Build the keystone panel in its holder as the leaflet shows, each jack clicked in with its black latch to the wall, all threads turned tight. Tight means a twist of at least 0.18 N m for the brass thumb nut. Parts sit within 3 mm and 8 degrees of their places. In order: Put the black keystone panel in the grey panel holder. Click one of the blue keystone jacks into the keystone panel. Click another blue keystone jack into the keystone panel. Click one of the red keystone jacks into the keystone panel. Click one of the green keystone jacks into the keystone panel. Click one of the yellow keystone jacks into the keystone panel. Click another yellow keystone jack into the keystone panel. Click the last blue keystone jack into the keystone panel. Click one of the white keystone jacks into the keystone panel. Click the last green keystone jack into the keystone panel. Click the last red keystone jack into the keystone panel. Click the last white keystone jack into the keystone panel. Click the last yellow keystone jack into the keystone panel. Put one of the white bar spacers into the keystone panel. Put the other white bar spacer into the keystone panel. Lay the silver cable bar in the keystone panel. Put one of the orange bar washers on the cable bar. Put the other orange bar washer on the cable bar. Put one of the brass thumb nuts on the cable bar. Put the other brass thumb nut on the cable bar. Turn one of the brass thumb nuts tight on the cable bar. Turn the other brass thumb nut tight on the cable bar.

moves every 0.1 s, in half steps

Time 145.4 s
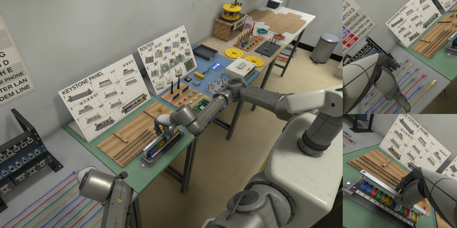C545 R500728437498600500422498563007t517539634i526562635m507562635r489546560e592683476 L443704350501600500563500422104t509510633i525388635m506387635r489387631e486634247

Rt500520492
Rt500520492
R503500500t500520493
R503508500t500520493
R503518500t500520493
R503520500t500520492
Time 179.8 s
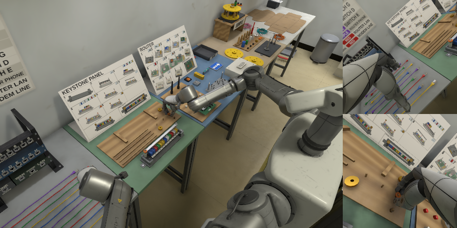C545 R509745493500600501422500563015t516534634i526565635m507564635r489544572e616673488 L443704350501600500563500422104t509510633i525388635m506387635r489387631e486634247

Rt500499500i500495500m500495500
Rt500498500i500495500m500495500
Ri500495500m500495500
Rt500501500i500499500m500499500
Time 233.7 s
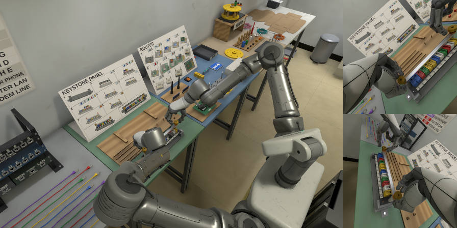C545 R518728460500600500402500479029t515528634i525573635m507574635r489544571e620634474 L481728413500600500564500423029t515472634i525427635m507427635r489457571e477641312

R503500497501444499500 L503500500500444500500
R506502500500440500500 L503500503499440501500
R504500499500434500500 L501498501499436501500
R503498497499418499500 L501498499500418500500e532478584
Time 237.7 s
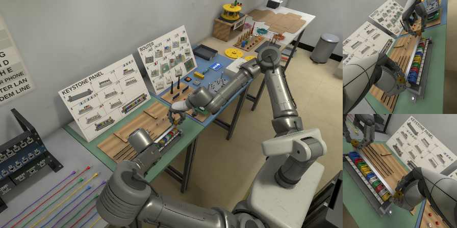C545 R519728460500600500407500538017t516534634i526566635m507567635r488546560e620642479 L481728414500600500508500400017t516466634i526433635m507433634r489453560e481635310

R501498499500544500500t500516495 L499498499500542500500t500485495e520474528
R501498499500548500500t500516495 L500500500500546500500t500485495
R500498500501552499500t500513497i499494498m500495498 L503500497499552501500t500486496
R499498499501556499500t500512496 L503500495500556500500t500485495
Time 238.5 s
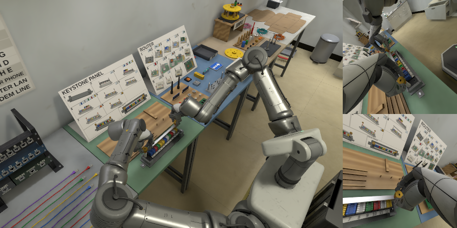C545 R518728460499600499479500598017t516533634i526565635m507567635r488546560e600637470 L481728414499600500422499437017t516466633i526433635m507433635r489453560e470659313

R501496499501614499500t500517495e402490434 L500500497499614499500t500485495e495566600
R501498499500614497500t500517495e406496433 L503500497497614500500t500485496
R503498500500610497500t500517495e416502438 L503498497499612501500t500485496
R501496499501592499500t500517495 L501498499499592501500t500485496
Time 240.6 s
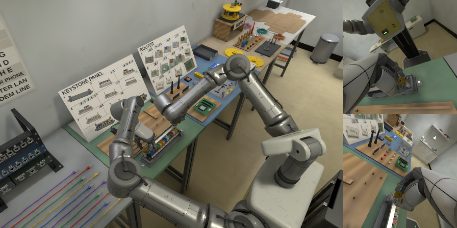C545 R518728460500600500572500569020t515532634i526567635m507568635r488546560e577637454 L481728414500600500406500533019t516468634i526433635m506433635r489453560e473670342

R503496500500494500500t500499500i499501500m500501500 L503498497500494500500
R504498499500486500500i500501500m500501500 L501498499500486500500t500499500i500499500m500499500
R503498497500474500500t500499500i500502500m500501500 L501498499501474501500t500501500i500498500m500499500
R501498499500448500500t500499500i500503500m500502500 L503498497501448501500t500503500i500496500m500496500e488490460
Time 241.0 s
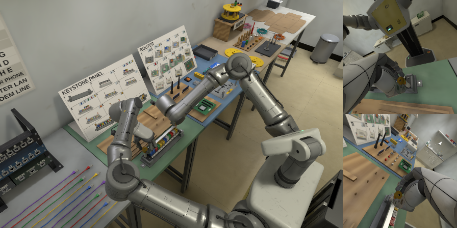C545 R518728460500600500561500579023t515530634i525569635m507569635r488546560e579636455 L481728414499600500402499519022t515469634i526431635m506431635r489453560e472670339

R501498499501416501500t500499500i500502500m500502500 L503498497500416500500i500496500
R503498500501396501500m500502500r500500501e563488541 L501498499501396499500r500501501e484472410
R504498499500388500500 L501498499503388500500r500502505
R503498497500388500500 L504496499503386500500m500499500r500503507e503446407
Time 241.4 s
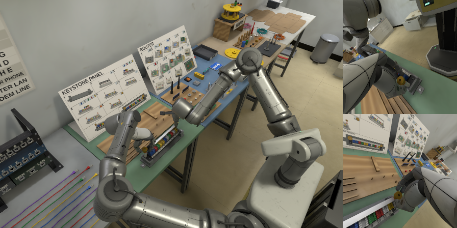C545 R518728460501600500492500600026t515529634i525570635m507572635r488546561e591634462 L480729413499600499415499448028t515472634i526428635m506428635r489455563e469663322

R504500499499386501500i500501500m500501500r500499503e595520565 L503496500503386500500r500502507
R506500500499396501500t500499500i500502500r501498506 L503496500503396500500r500501506
R506498500499414501500r501498507 L504496502503416500500
R503500500499428501500r500499505e563526538 L504498502503428500500e550402509
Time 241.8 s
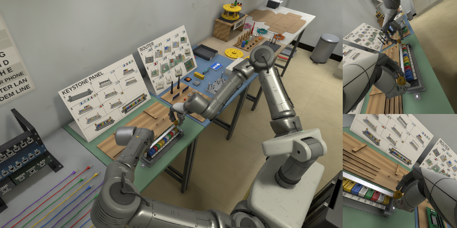C545 R519728460501600501430500572028t515528634i525572635m507572635r489544568e609638474 L481728414500600499468499405028t515472634i526427635m506427635r489457570e474647310

R500498500497436503500i500501500r500499504 L500500500504436502500i500499500r500500501
R503498500497448503500i500501501m500501501 L500496497503448503500e574396547
R504498502500460503500r500500502 L506494495501460501500e533456519
R500500500500466503500r500500501 L506498495500466500500e485518484
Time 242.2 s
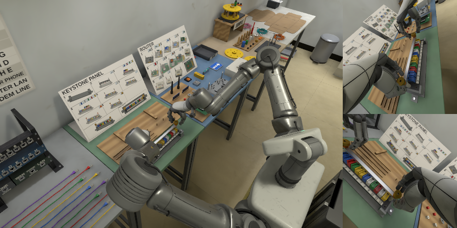C545 R519728460500600501410500543029t515528634i525573636m507573636r489544571e618641478 L481728414499600499503499400029t515472634i526427635m506427635r489457571e486628315

R497500497499466501500 L499502496501466499500e461550468
R499498499500466500500 L497502497501466499500e461554473
R501496499500468500500 L500498500501466501500e468548482
R504498499500464500500 L504496499501462501500
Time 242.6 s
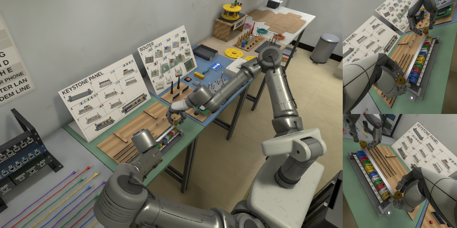C545 R518728460500600500402500519029t515528634i525573636m507574636r489543571e622641479 L481729413499600500527500404029t515472634i526427635m506427635r489457571e479638309

R504500499499456499500e497480487 L503496500501456501500
R501498499499452499500e483458472 L503498500500452500500
R500498500500452500500 L501500499500452500500
R499496501501452501500e482488489 L501500499500450500500
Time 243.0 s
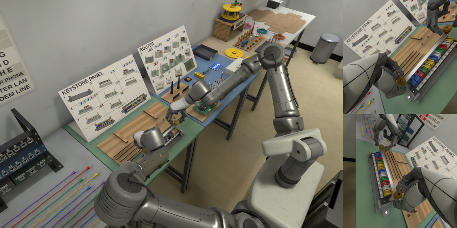C545 R519728460500600500401500485029t515528634i525573636m507573636r489543571e620635475 L481728414500600500558500419029t515472634i526427635m506427635r489457571e478640312

R500498500501446501500e501548531 L501498499500446500500
R504502499500442500500 L503498500500442500500
R507500499499438499500 L504498502500440500500
R503498497500430497500 L503498500499432501500
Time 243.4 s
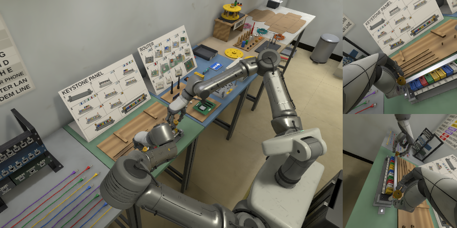C545 R519728460500600500416500446029t515528634i525573636m507573636r489543571e621647482 L481728414500600501587500450029t515472634i526427635m506427635r489457571e480638321

R502498496501410499500 L500498497499414501500e535480591
R502500496499394499500 L501500499499396501500
R503500497499388499500 L501498499499388501500e548488609
R503500497499386499500 L501500499499388501500
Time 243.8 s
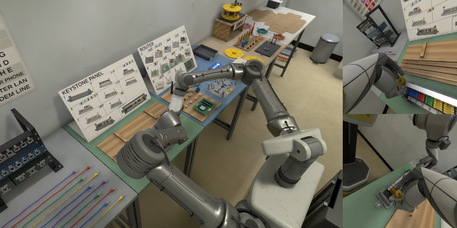C545 R519728460499600500475500403029t515528634i525573636m507573636r489543571e610664486 L480728414500600501597500522029t515472634i526427635m506427635r489457571e488635339

R502498496500386497500e388544470 L503498497499388501500e554500597
R502500496502394496500 L503498497499394499500
R500498497503410497500e410518462 L503496497499410499500
R500498497503434497500e435502466 L503498497499436499500
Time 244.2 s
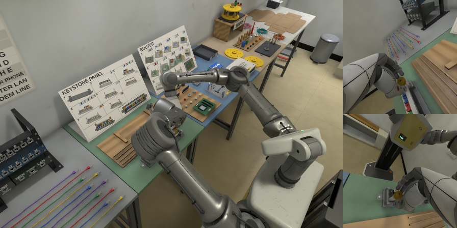C545 R518728460499600499544499410029t515528634i525573636m507573636r489543571e591670481 L481728414500600500560500580029t515472634i526427635m506427635r489457571e496636355

R500498497503466497500 L503498497500468500500
L503498497500490500500
L501498499
hold
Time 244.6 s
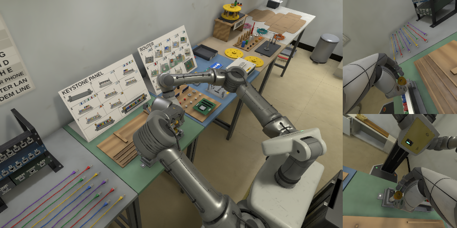C545 R519728460500600499551500414029t515528634i525573636m507573636r489543571e588670478 L481728414500600500553500585029t515472634i526427635m506427635r489457571e497637357

hold
hold
L500498497
R502500496 L500498497
hold
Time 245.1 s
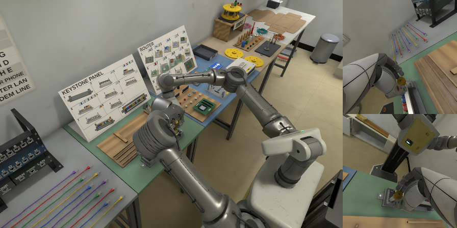C545 R519728460500600500551500414029t515528634i525573636m507573636r489543571e587670478 L481728414500600500553500585029t515472634i526427635m506427635r489457571e497637357

R500498497
hold
R500498497i500498500m500498500 Li500501500
Rt501504501i500495500m500495500 Lt501496500i500505500m500503500
R502498496500502500500i500494500m500494500 L500498497500502500500m500504500
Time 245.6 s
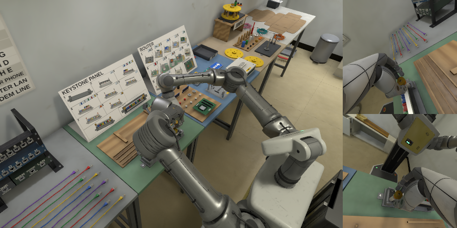C545 R518728460500600500551500414024t515530635i525570636m507570636r489543571e587670478 L481728414500600500553500585025t515470634i526429635m506429635r489457571e497637357

R502498496500504500500t501505500i500495500m500494500 L500498497500504500500i500505500
R500498497500506500500i500498499m500498499 L501498499500506500500t500502500i500504500m500504500
R500498497500518500500t501510497i499495498m500496498r500500499 L503498497500518500500t500498500i500501500m501500500
R500498497500532500500t502517495i499492498m499493497r500500497e518496508 L502500496500532500500t500493498i499502499m500502499r500500499
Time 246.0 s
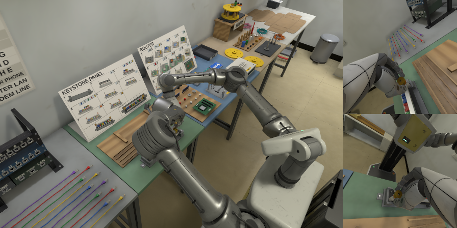C545 R518729460500600500543500410018t516533634i525567635m507567635r489543571e588670479 L481728414500600500561500579021t515470634i526433636m507432635r489457571e497637356

R503498497501562501500t502519494i499491497m499492496 L500500497500562500500t501487497i499505498m500504498r500500497e490486471
R503498497501592501500t502518494i499490497m499492497r500500497 L500498497500592500500t501487496
R503496497500610500500t501518494i498490497m500492497r500500497e592474531 L502498496500610500500t501486496i499506498m500505498r500500497
R501496499499614501500t501518494r500500497 L502498496500614500500t501484496i499506498m500505498r500500497
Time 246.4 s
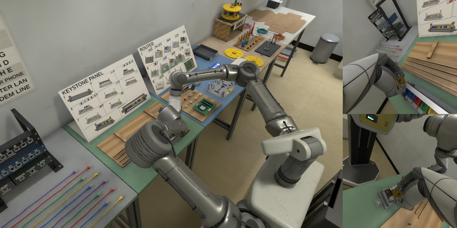C545 R518729460501600501478501402017t516534634i526567635m507566635r489544566e603665484 L481729414500600499597501525018t516467633i526434635m507432634r489457568e493633346

R500498497500614503500t501518495r500501497e593446511 L500498494501614499500t501484496i499507498m500506498r500500497e451506402
R500498497500614503500t501518495i498489497r500501497 L500498494501612499500t501484496r500500497
R500496497500600503500t501518494r500501497e554420479 L500498494503600500500t501485495r500499497e454524402
R500498497500582503500t501519494r500501497 L499498496503584500500t500486495m499507497r500499497
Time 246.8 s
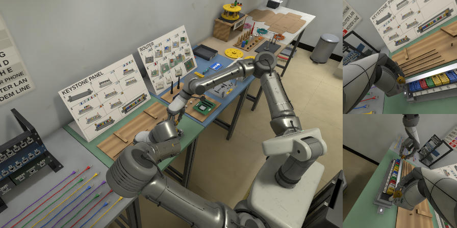C545 R518729460501600500417501444017t516533634i525566636m507565635r489545562e619651484 L481728414499600499588501452018t516466634i526433635m507432635r489456564e483635327

R500498497501572501500t501519494i499491497m500494498 L499498496501572499500t500486495r500499497
R500498497501564501500t501519494r500501498e479394433 L499498496501562499500t500486495r500499498e478520442
R500496497500552503500t501519494r500501499e473412436 L499498496501552499500t500486495
R503498495501542501500t501519494e492466475 L497498497501546499500t500486496r500498499
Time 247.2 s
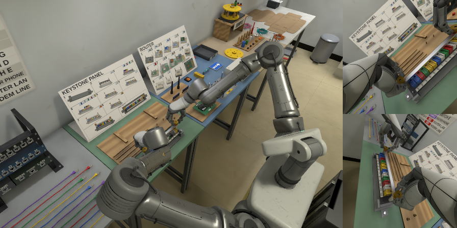C545 R518728460500600500401500483017t516533634i526566635m507565635r489546560e618632472 L481729414499600499560500420018t516466633i526433635m506432634r489455561e479639315

R503498495500540500500t501518494r500501500 L499498499501542499500t500486496i498508497
R502498496500542500500t501518494i498492497e519550539 L499498499501540499500t500486496
R500498497501542501500t501517495m499495498 L499498499501540499500t500485496
R500498497501542501500t501519494m499494497 L499498496500542500500t500485496i499507498
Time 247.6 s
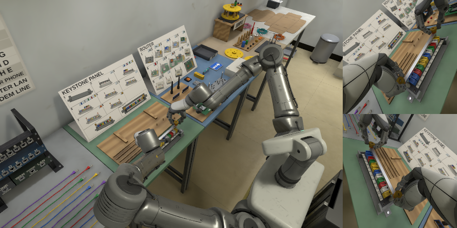C545 R519729460500600500401500513017t516533634i526566635m507565635r489547560e621638477 L481729414499600500534500406018t516467634i525434635m506433634r489453560e478640310

R499496496501542501500t501519494i498491497 L499498496500542500500t500485496e511482504
R499496496501542501500t501520494 L500498497500542500500t499485496
R499498499501542501500t501520494 L500498497499542499500t499486496e533454532
R500498497500542500500t501520494 L499498499500542500500t499485495e529460536
